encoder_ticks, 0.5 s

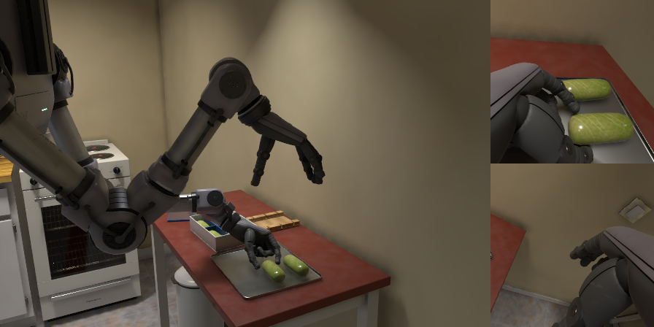R joints 30 -15 114 164 107 172, 549 -84 337, 0 -1 -100, 100 1 0, 96, tips 15 -12 123, 26 105 124, 5 106 125, -16 106 122, -40 102 103. L joints 10 1 79 33 -45 21, 569 167 28, 15 -70 -70, -95 -30 9, 29, tips 15 -15 125, 23 -75 126, 5 -43 75, -11 -40 66, -27 -38 59. Torso joints 676. Base. Camera 336 -833 553, 17 96 -23, 98 -18 -2
2392,1875,3351,3912,3261,4010,96,15,-12,123,26,105,124,5,106,125,-16,106,122,-40,102,103,2160,2056,2945,2425,1537,2287,29,15,-15,125,23,-75,126,5,-43,75,-11,-40,66,-27,-38,59,676,0,0,2048

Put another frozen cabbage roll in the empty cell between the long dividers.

2392,1875,3351,3912,3261,4010,96,15,-12,123,26,105,124,5,106,125,-16,106,122,-40,102,103,2163,2056,2932,2430,1546,2280,7,15,-23,125,23,-63,126,5,-43,74,-12,-41,65,-27,-38,59,676,0,0,2048
